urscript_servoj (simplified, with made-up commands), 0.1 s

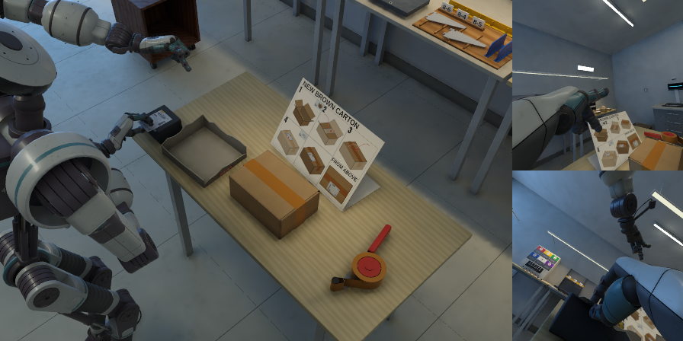R joints 32 0 -77 94 -84 -78 84, 516 275 86, 88 -1 -47, 47 -1 88, 3, tips 21 41 154, 30 62 153, 6 66 153. L joints 130 70 -127 123 67 9 49, 631 128 376, 17 -74 -65, -73 35 -59, 0, tips 81 -107 104, 24 -71 156, 9 -54 93. Torso joints 514. Base. Camera -133 -1112 1483, 43 49 -75, 74 -67 -1
right: servoj([0.5548, -0.0080, -1.3358, 1.6469, -1.4712, -1.3614, 1.4667])
right: rq_move(249)
right: set_thumb([0.021, 0.041, 0.154])
right: set_index([0.030, 0.062, 0.153])
right: set_middle([0.006, 0.066, 0.153])
left: servoj([2.2619, 1.2156, -2.2082, 2.1448, 1.1682, 0.1551, 0.8548])
left: rq_move(255)
left: set_thumb([0.081, -0.107, 0.104])
left: set_index([0.024, -0.071, 0.156])
left: set_middle([0.009, -0.054, 0.093])
set_torso([0.514])
set_base([0.000, 0.000, 0.0000])

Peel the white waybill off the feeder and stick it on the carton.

right: servoj([0.5547, -0.0106, -1.3266, 1.6903, -1.4628, -1.3567, 1.4217])
right: rq_move(255)
right: set_thumb([0.022, 0.055, 0.150])
right: set_index([0.030, 0.060, 0.153])
right: set_middle([0.006, 0.065, 0.153])
left: servoj([2.2570, 1.2171, -2.2036, 2.1469, 1.1719, 0.1531, 0.8491])
left: set_thumb([0.034, -0.052, 0.097])
left: set_index([0.024, -0.072, 0.156])
set_base([0.000, 0.000, 0.0001])
